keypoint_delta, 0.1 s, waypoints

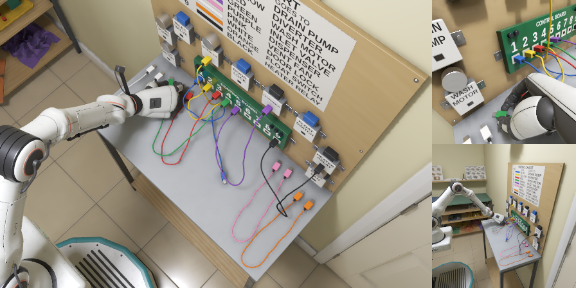R -192 1348 784, 0 70 71, 99 8 -7, 0, tips 21 66 174, 23 100 177, 9 64 89, -15 61 80, -31 59 72. Base. Camera 1368, -1 92 38, 100 1 0

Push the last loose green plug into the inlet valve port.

R500499500500500500500500500t500498502i500501500m500499501r501500500l501500500 B500500500
